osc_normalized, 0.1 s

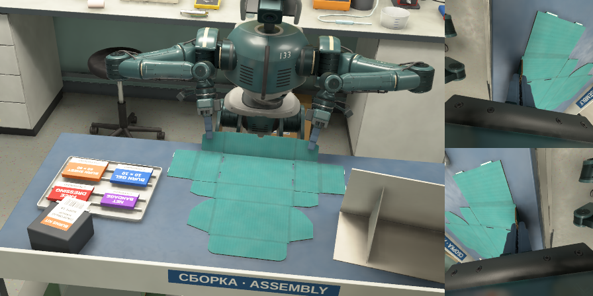R 370 -164 51, 42 16 -89, -91 2 -42, 2. L 382 164 50, 42 -18 -89, 90 -4 43, 2. Base. Camera 1802 -17 1013, -82 -6 -57, -10 99 3

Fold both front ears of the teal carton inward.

[0.004, -0.001, 0.000, -0.007, 0.007, 0.026, 1.00, 0.005, 0.005, -0.001, -0.001, 0.001, -0.015, 1.00, 0.000, 0.000, 0.000]
